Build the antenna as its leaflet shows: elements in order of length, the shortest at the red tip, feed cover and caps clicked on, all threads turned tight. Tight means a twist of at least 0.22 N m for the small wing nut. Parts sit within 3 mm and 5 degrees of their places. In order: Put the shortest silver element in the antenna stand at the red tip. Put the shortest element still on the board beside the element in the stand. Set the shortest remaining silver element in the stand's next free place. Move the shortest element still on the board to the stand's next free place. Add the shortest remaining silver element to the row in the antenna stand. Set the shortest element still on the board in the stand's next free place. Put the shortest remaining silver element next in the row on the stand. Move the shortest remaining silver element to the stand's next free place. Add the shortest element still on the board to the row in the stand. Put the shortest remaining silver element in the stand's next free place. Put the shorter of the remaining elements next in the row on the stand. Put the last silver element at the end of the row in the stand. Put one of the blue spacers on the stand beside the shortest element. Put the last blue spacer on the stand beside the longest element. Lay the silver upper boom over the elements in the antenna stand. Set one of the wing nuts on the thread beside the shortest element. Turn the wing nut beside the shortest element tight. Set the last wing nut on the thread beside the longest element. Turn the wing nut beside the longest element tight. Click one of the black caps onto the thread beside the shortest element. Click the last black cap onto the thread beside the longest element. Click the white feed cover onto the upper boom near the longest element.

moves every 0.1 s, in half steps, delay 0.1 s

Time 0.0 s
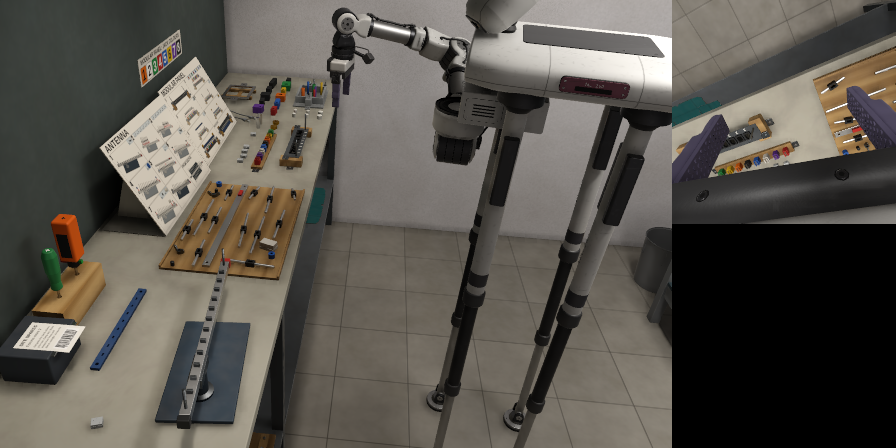C532 R509652673500600500473500404110e595617684

hold
B503502503
B511506509
B523511518
B534517528
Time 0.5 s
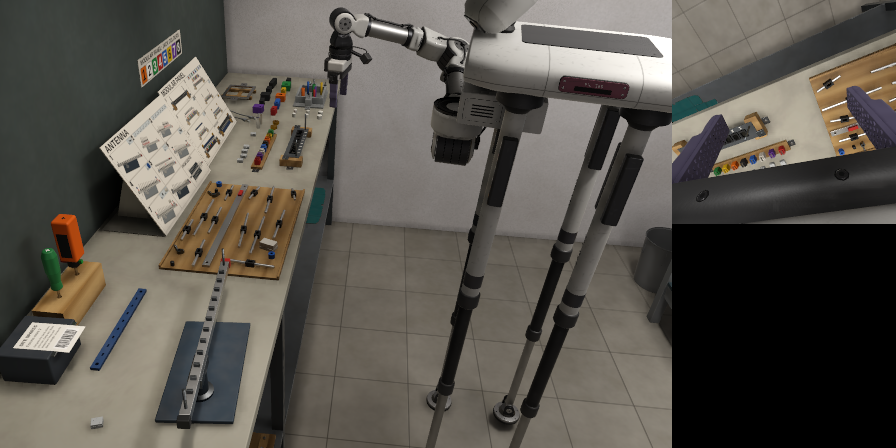C532 R505651671500600500474500403110e592617683

B544523536
B551527542
B556530547
B558532549
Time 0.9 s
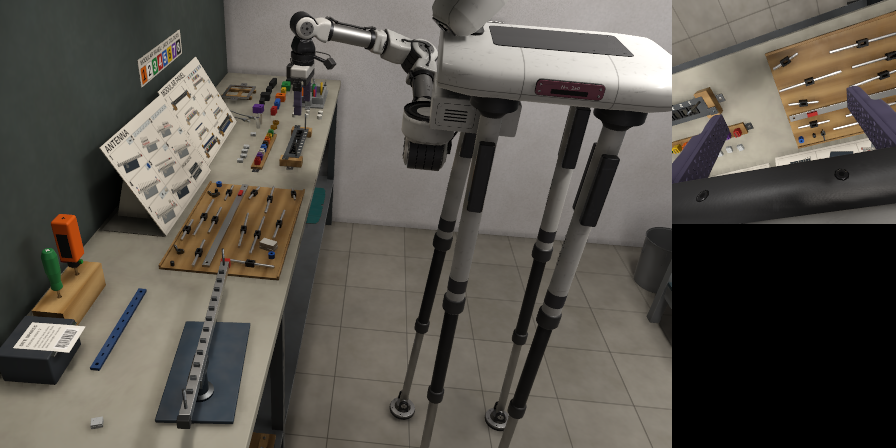C532 R476652650500600500485500401110e564617674

B559532549
B556530547
B552528544
B545525539
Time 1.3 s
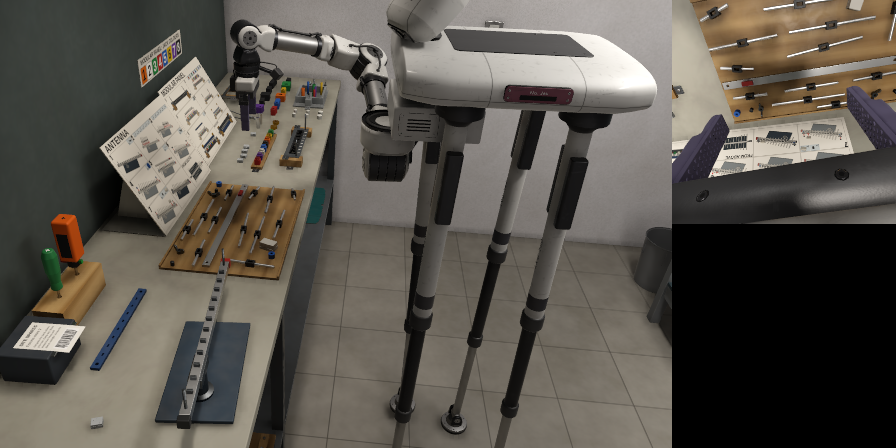C532 R441652619501600500499500400110e526617655

B537520532
B527514523
B516508513
hold
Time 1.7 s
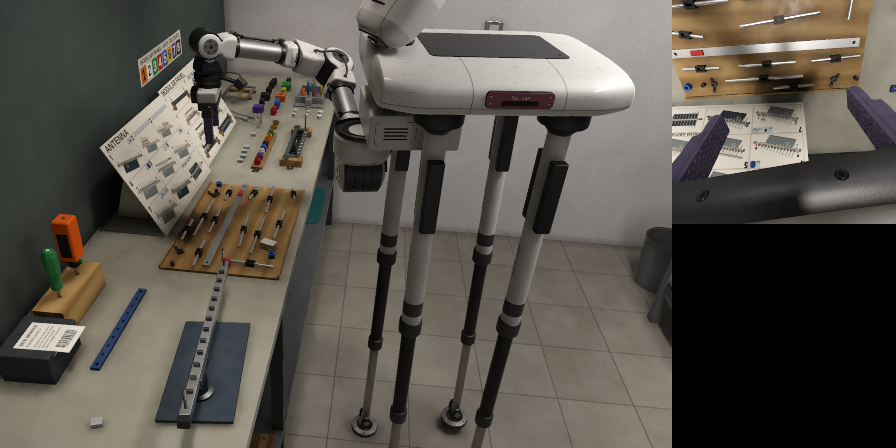C532 R423652598501600500507500400110e502617639

hold
hold
hold
hold
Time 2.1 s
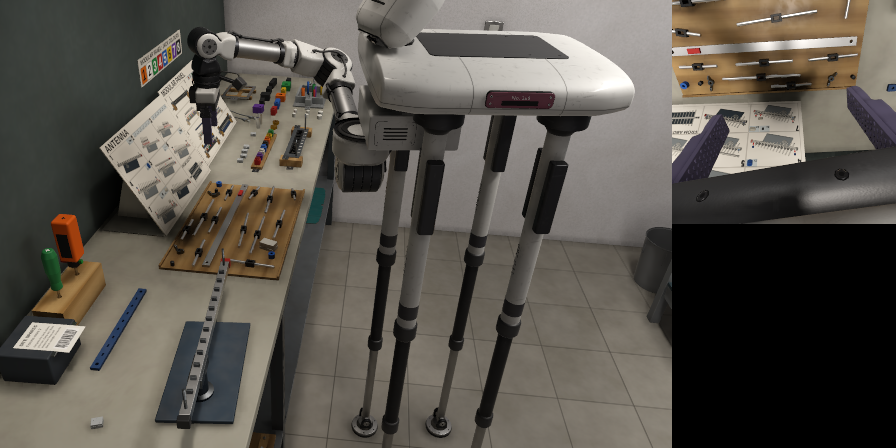C532 R423652598500600500507500400110e500617638

hold
hold
hold
B500502496
B499505487
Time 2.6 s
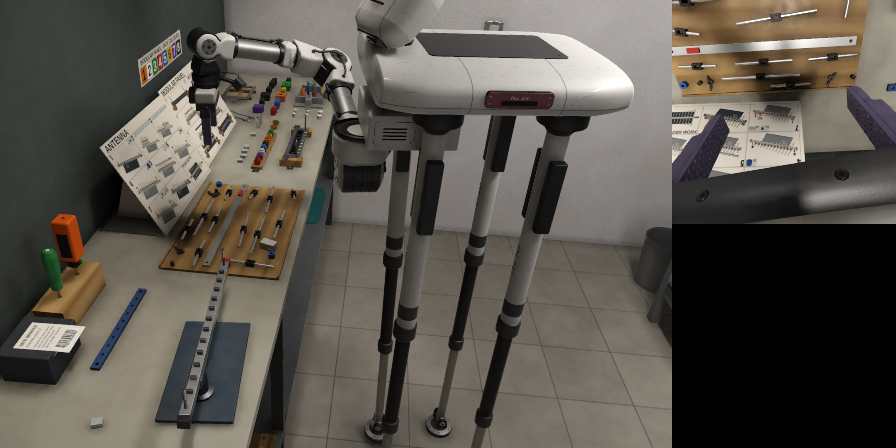C532 R423652598500600500507500400110e500617638

B498510476
B497516465
B496520455
B495524445
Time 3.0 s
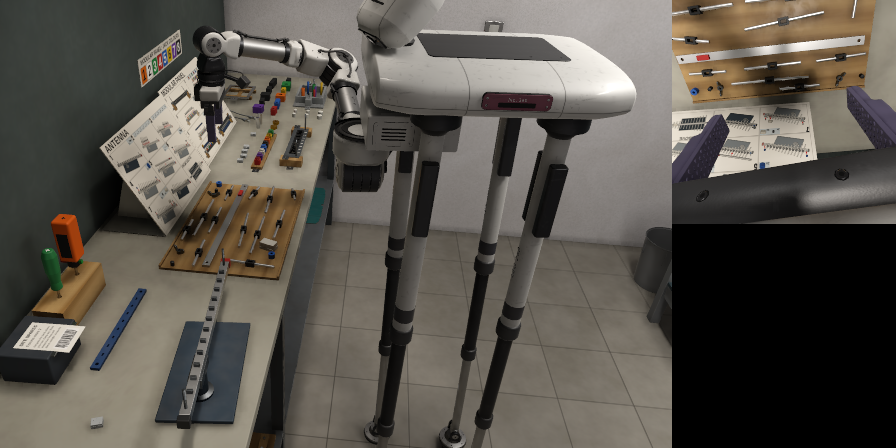C532 R427652604500600500501500400110e506617639

B495527437
B495531431
B495533426
B495534422
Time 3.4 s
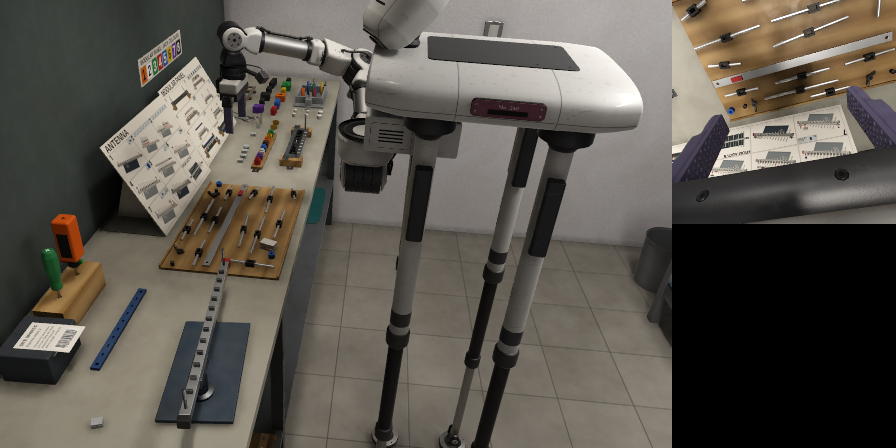C532 R439652619500600500484500401110e523617639

B495535420
B495535420
B495535421
B496533424
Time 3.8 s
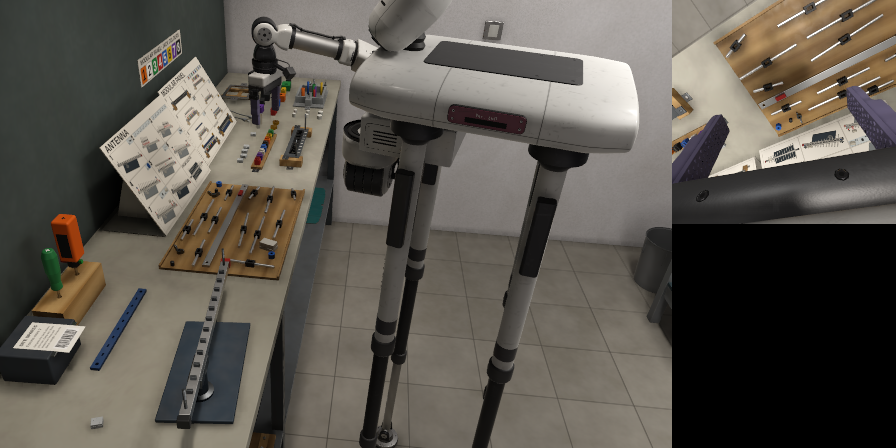C532 R458652635500600500462500408110e545617635

B496531428
B496528434
B495526441
B496522450
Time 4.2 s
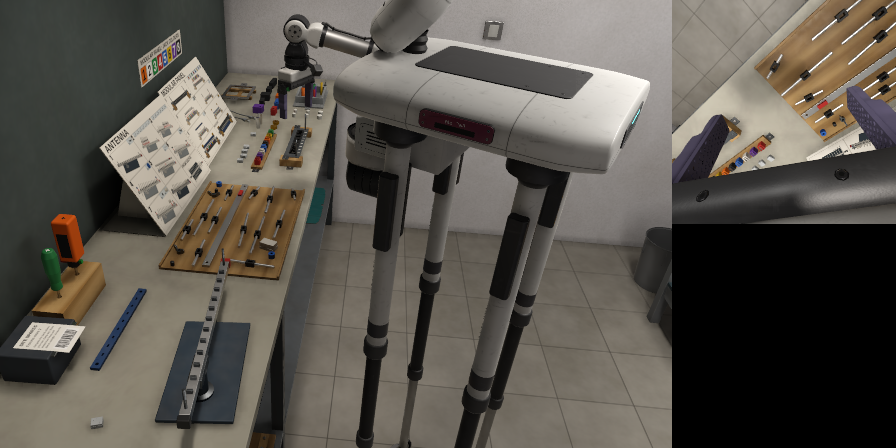C532 R479652645500600500443500418110e564617628

B497518460
B498513470
B498508481
hold
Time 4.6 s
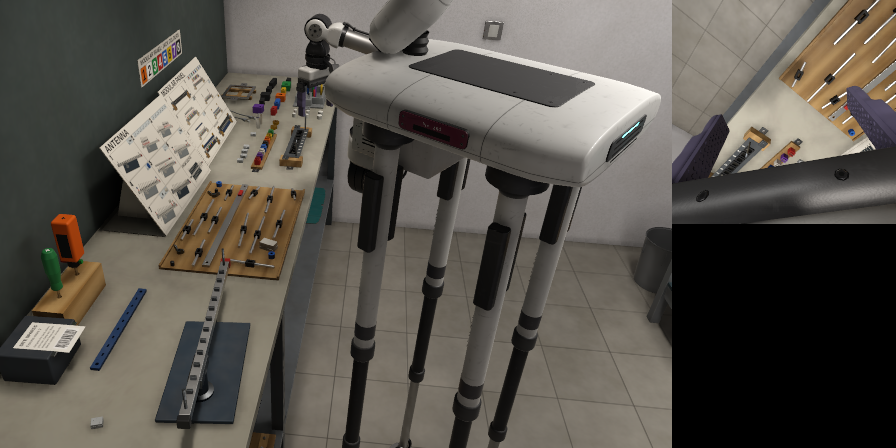C532 R492652649500600500433500425110e574617621

hold
hold
hold
hold
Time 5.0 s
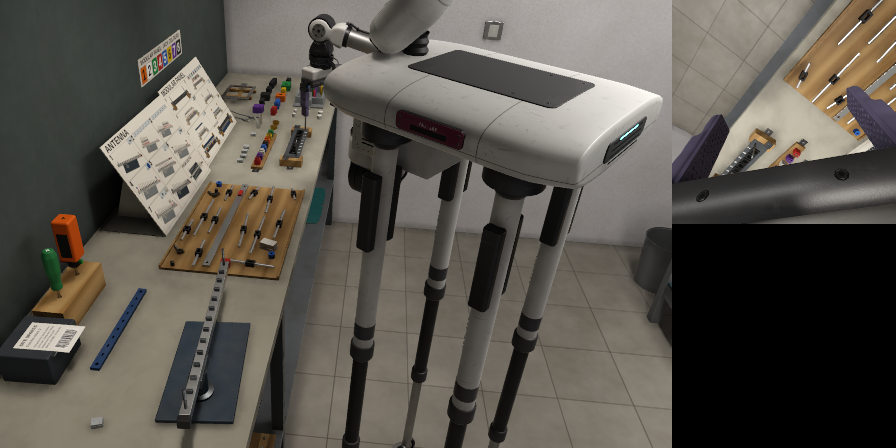C532 R493652650500600500432500426110e575617621

hold
R483500492500502500460
R465502484500504500460
R440506475500510500460
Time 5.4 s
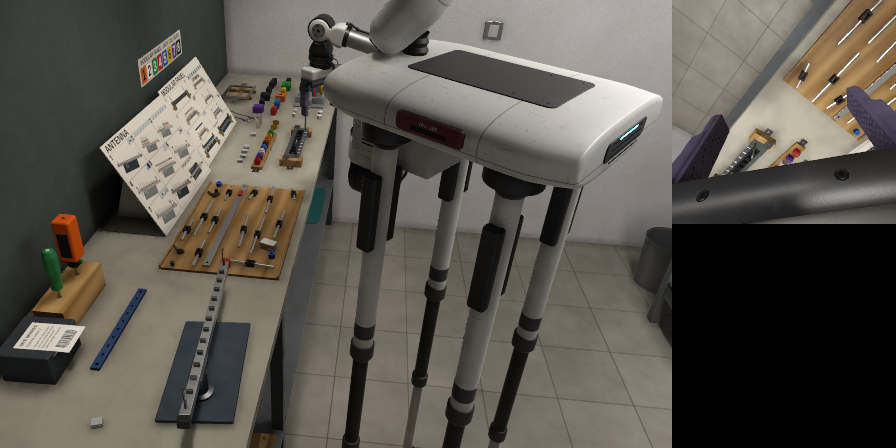C532 R492652649500600500432500427110e574617621

R423510467500518500500e445476519
R408518460500524500460e432478522
R403524456500526500460e423506536
R401532458500528502460
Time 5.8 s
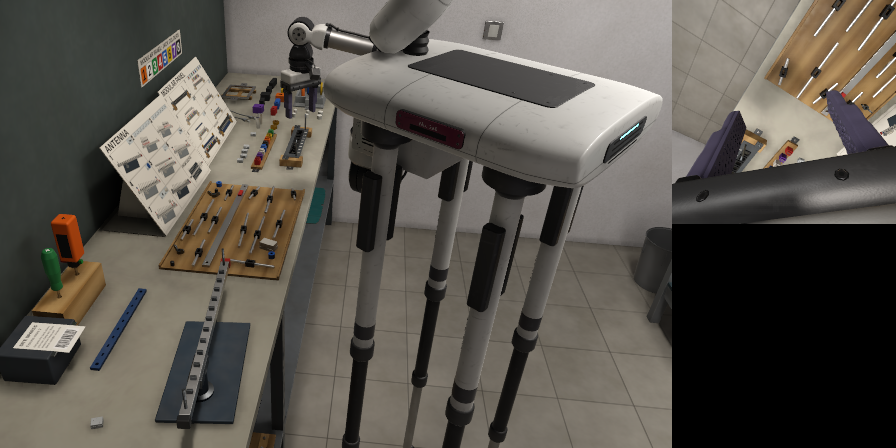C532 R477654643501600500424501435070e563613625

R402538460500528502460e416522537
R407546459500528502463e415532535
R408552460500528502500e414526526
R412558462500528500500e417512515
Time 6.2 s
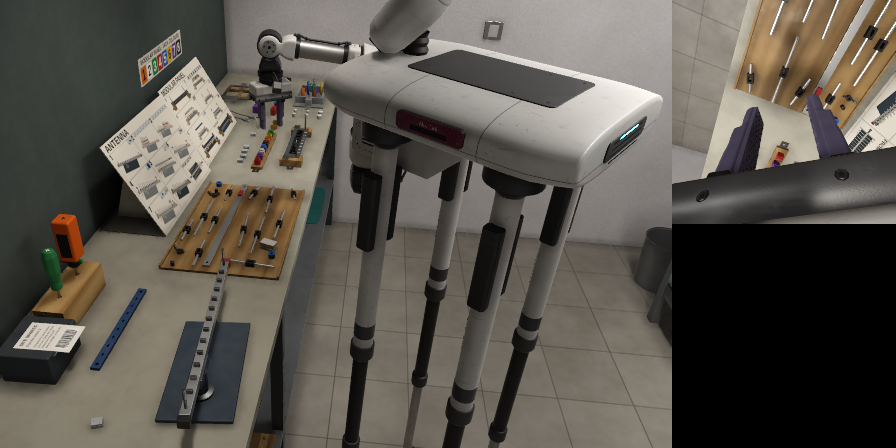C532 R457661635500600500413500451035e546617633

R414560463500528500500e418508509
R418566464500528502500e421514507
R419568466500528502500e421520505
R421570467500526502500e418522501
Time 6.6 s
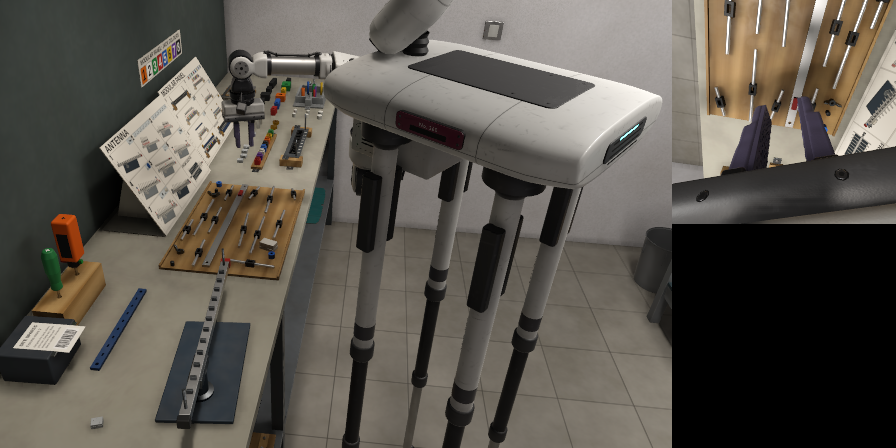C532 R438674627501600500405500470026e528620636

R422572465500526500500
R425576467500528500500
R429580470500528502500
R440588475502528502500e434536492
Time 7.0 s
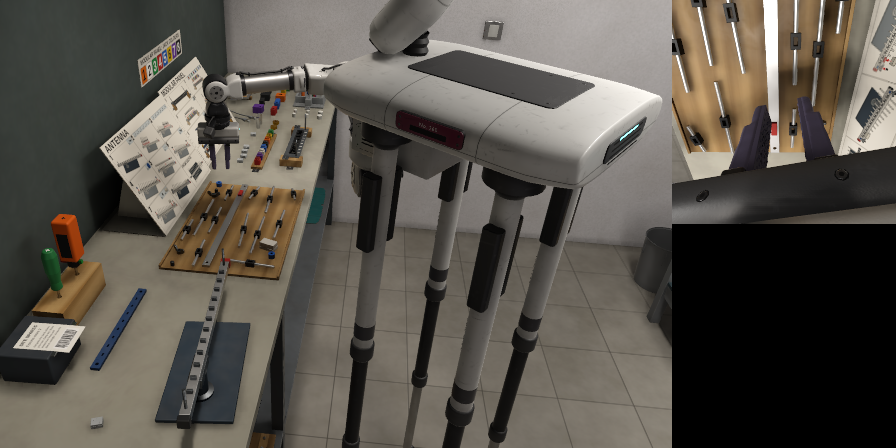C532 R422689620501600500401501490026e510626636

R451594479502526502500e442538492
R467596485500520502500e458548497
R477592491500514502500e469552499
R489572495e484538501
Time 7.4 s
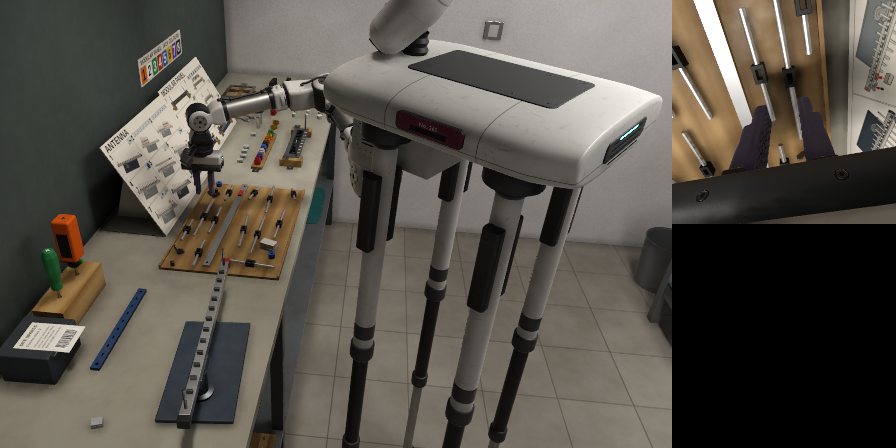C532 R411709616500600500400500508026e498635635

R496550499e490524500
R500524500500500500500
hold
hold
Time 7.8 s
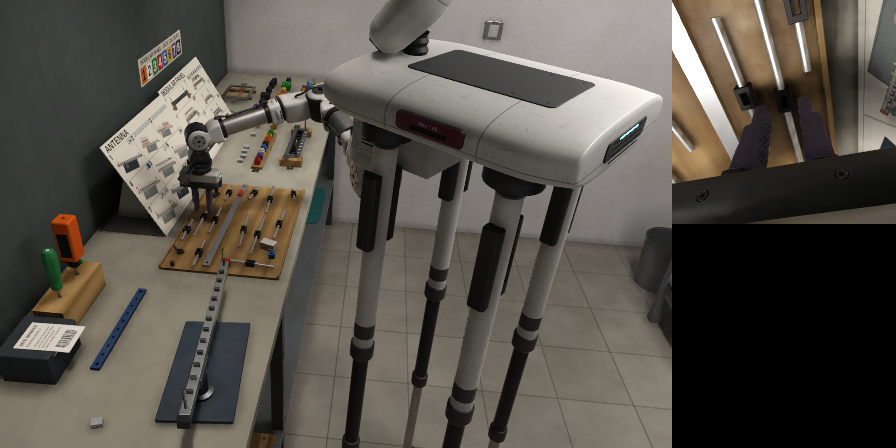C532 R410720615500600500401500511026e496640635

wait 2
R500512500
R500526502
R500534502
R500530500
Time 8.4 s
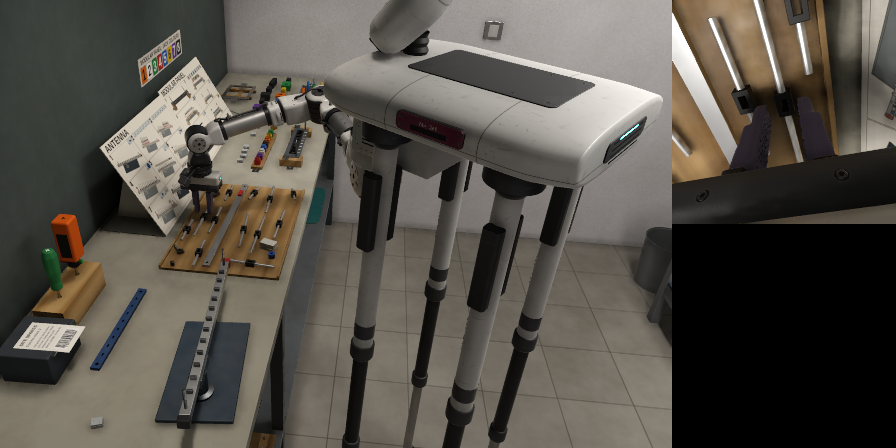C532 R410723615500600500401500511026e495642635

R500518498
hold
hold
R500500500500500500474
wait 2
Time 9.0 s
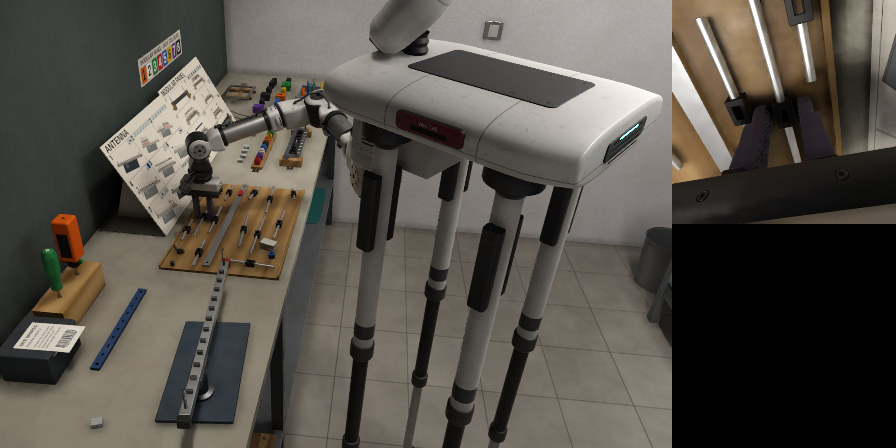C532 R410727615500600500401500511026e495645635

hold
hold
hold
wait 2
R500482500
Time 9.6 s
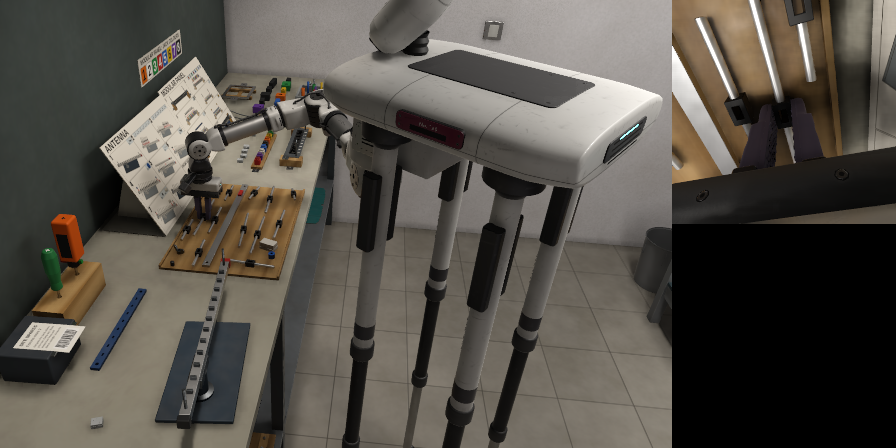C532 R410727615500600500401500511015e495645635

R501460494500498500500e504474499
R506436475e505460497
R511428451500494500500e503456495
R517438422500486500500e498458491
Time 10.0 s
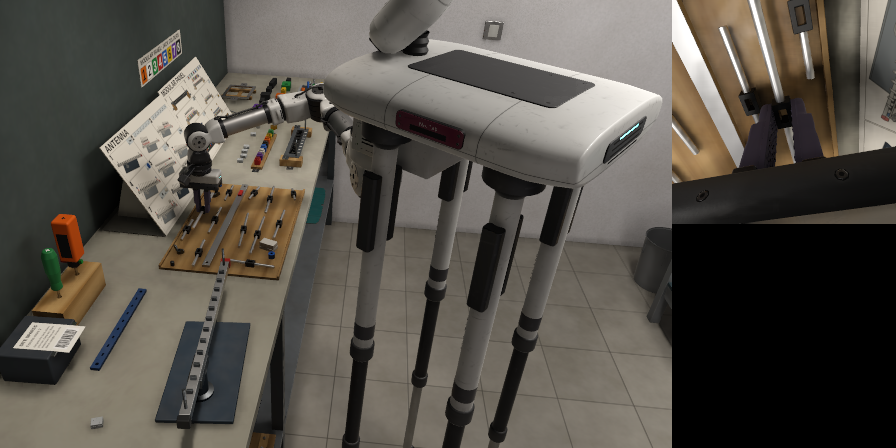C532 R411717612500600500400500509015e496640635

R523456403500478500500e492468490
R526470391500472500500e484478488
R524474389498470500500e475482484
R524474389498468498500e469482481
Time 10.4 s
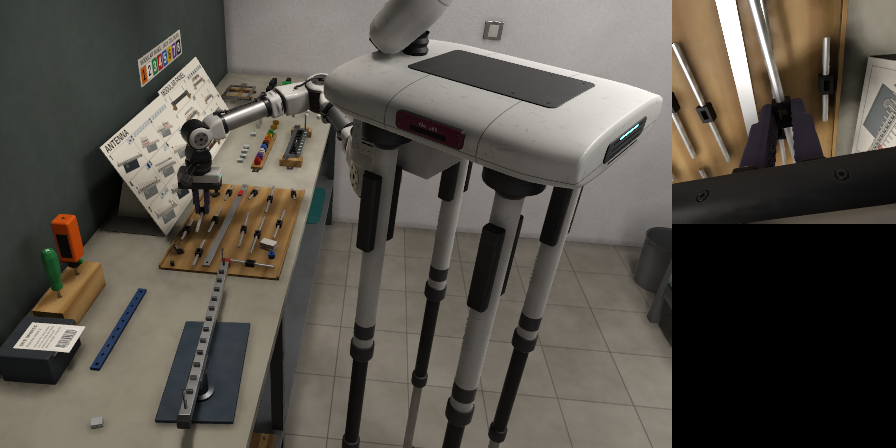C532 R415709592499600501400499493015e494633633

R524472389500468498500e464482478
R524474389500468500500e460486475
R524474389500468500500e459484473
R526474391498468500500e452486465
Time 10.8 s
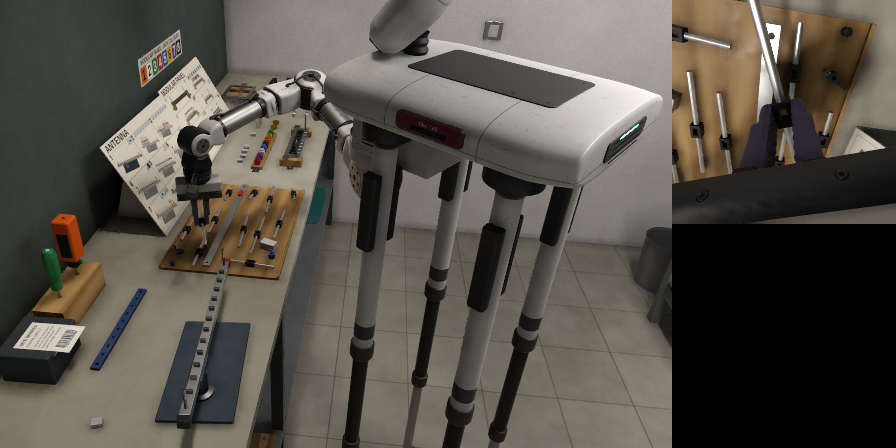C532 R419703569500600501405500470015e487629628

R526472389498468500500e449486460
R526474389500468500500e444488455
R524474389500468500500e442488448
R524472391500468500500e441488442
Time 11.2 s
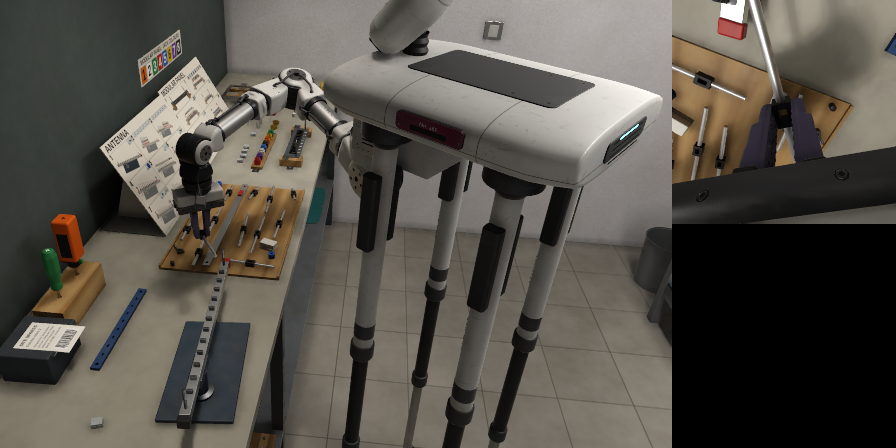C532 R424697545500600501414500449015e476626620

R524472391498468500500e442488436
R526474389498470500500e442490430
R524476389500470500500e442492426
R524480389500468500500e445492416
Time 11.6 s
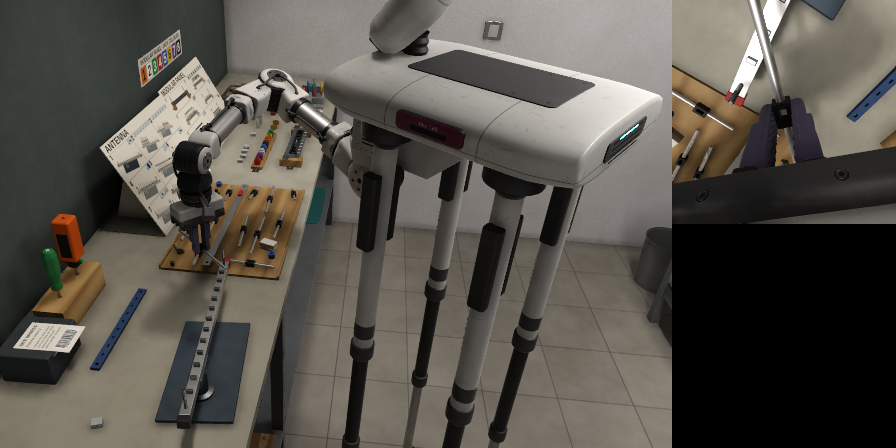C532 R429692522500600500428500431015e464623607

R524480389500468500500e447494413
R527482387500468500500e451498407
R527484387498468500500e457498405
R524488389498468500500e462500400
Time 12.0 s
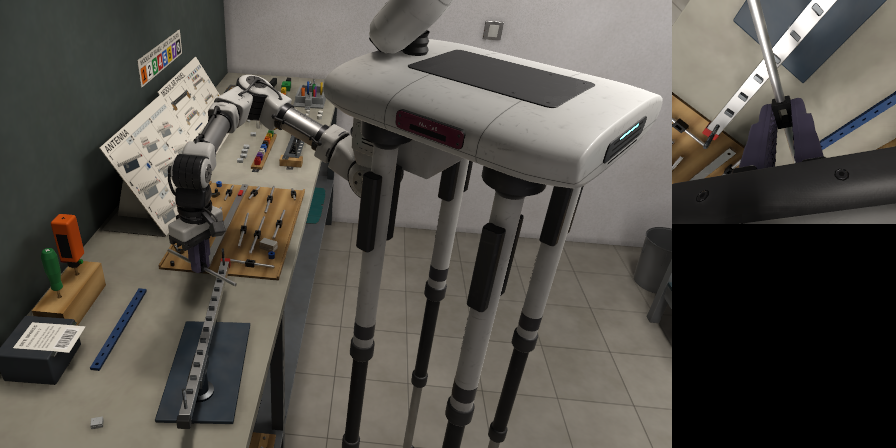C532 R434688499500600501446500416015e452622589

R524488389500468500500e467502397
R525492387500468500500e472508394
R527494387498468500500e481508391
R527496387498470500500e487510391
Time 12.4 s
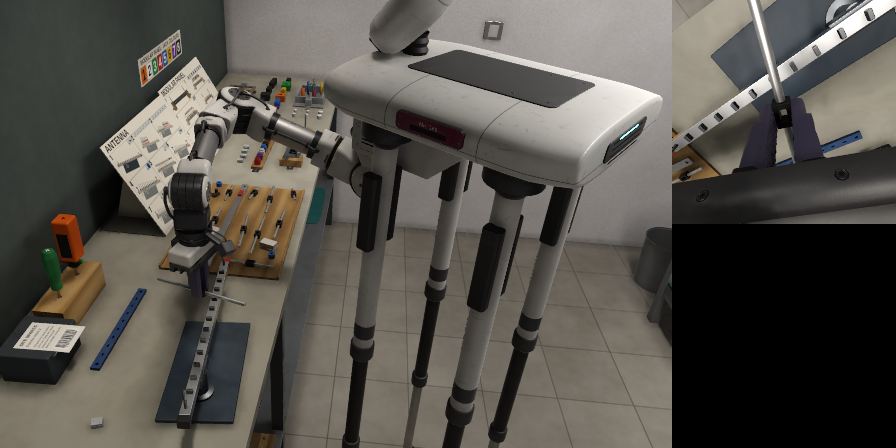C532 R438686475500600501467501406015e445622567

R525498387500470502500e493512390
R525498387500468502500e500514387
R527500387498468500500e508514389
R523500393498474500500
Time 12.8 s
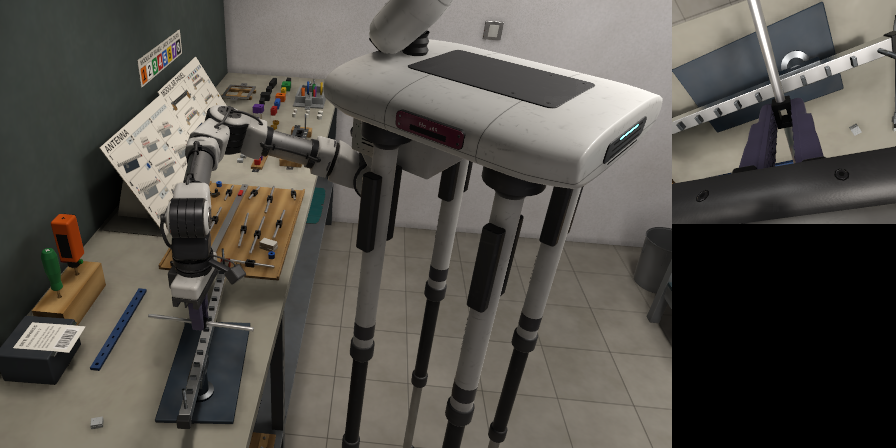C532 R443685451500600501489501401015e443625544

R521500402500482502500
R516500426500490502500
R511500449
R505500477498498500500
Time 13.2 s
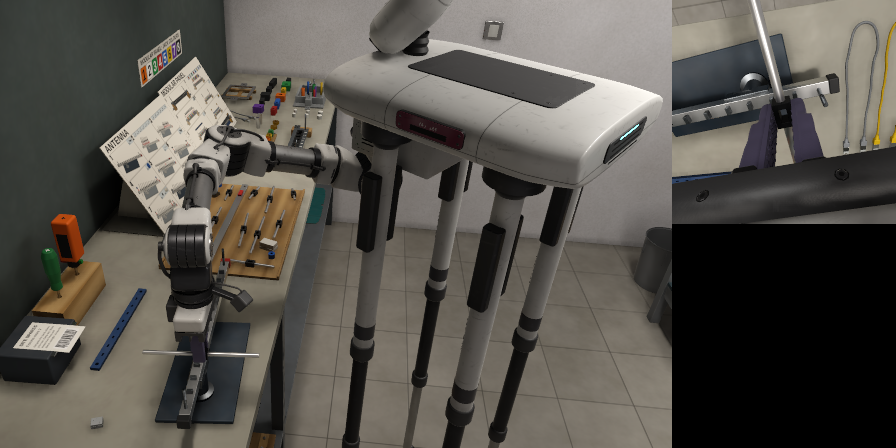C532 R447685433500600501500501400015e446628524

R502500492
hold
hold
R483508502
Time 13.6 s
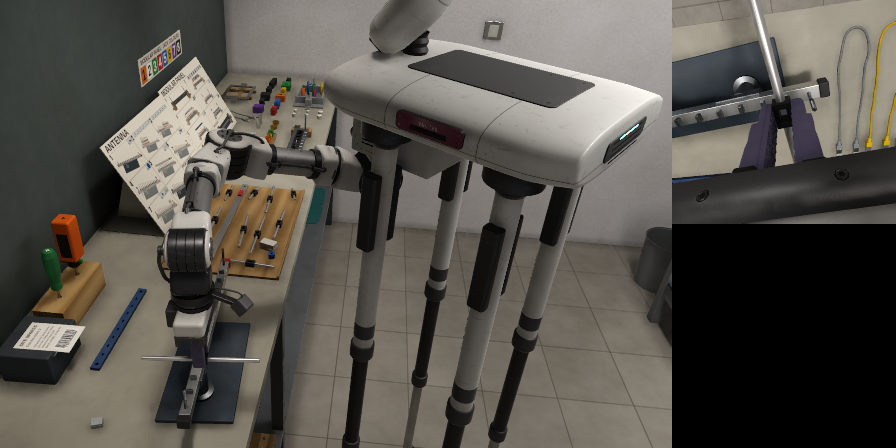C532 R447685431500600500501500400015e447629521

R469520503
R464546505e493520503
R472568504e491530502
R483566502e493526503
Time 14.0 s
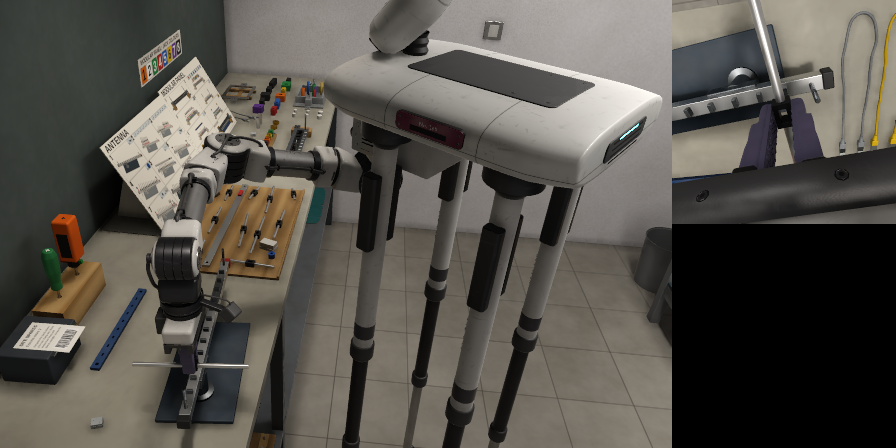C532 R442692432500600500501500400015e446631522

R494548501e496520501
R500524500e498510500
R502508498e499508496
Re500500498
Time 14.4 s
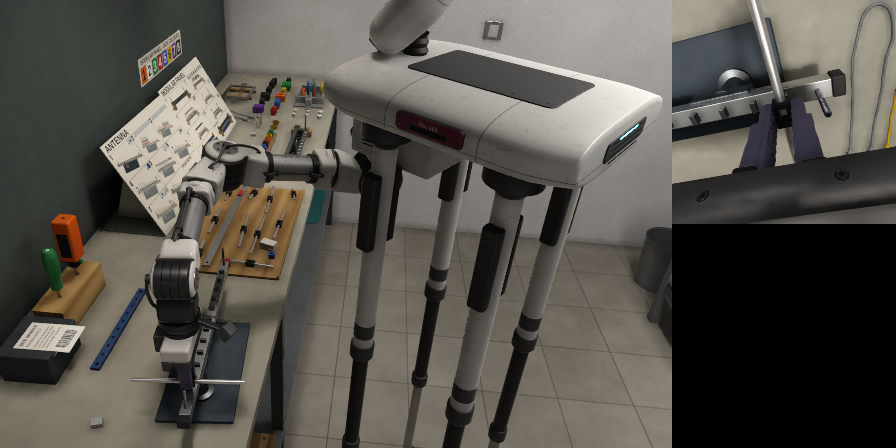C532 R440701432500600500501500400015e445636522

hold
hold
R500504500
R498510500
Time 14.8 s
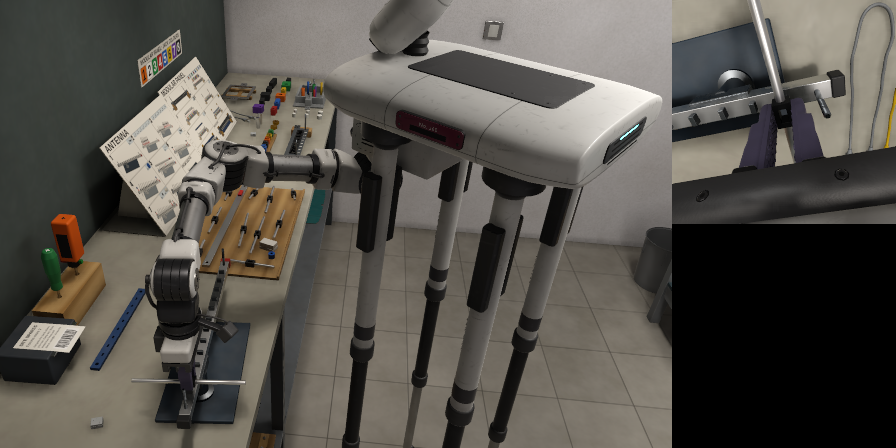C532 R441701432500600500501500400015e445636522

R498516500
R498520500
R500522500
R500522500
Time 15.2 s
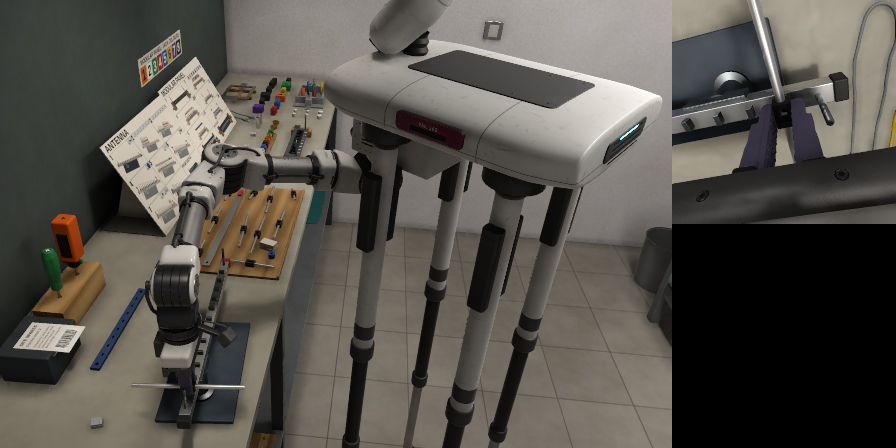C532 R440704432500600500501500400015e445637522

R500514500
hold
hold
R500502500500502500510
R500502500500502500507
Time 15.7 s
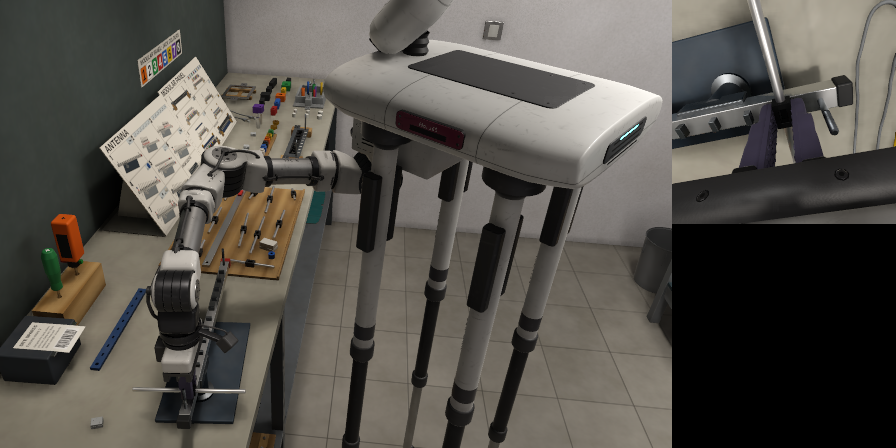C532 R440706432500600500501500400015e444639521

R500502500500500500500
hold
hold
hold
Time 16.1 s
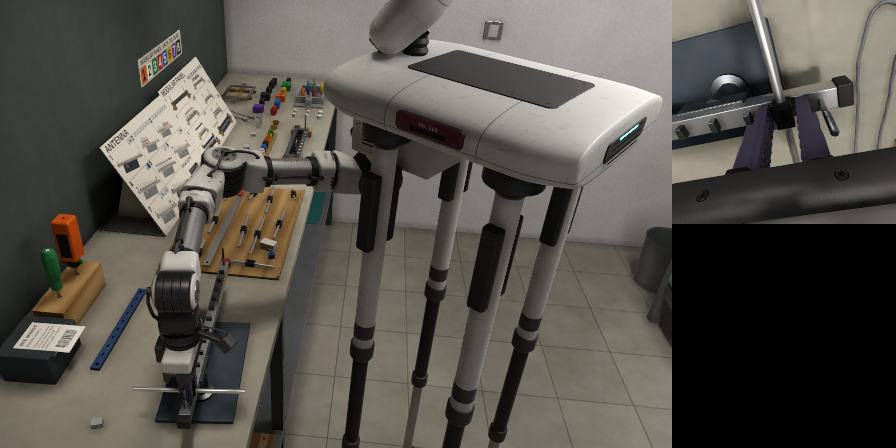C532 R440707432500600500501500400022e444639521

R500490502
R501472504
R501458525
R504458558500496500500e487466559
R505466591500490500504e482464590
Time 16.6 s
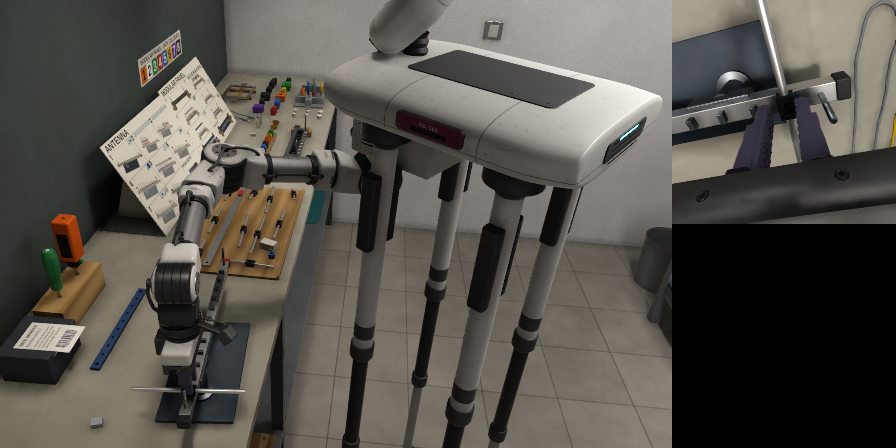C532 R441702434500600500501500400022e444637524

R505480610500480500500
R506488616500472500500
R505490618502468500500e493488615
R507492618502466498500e502488615
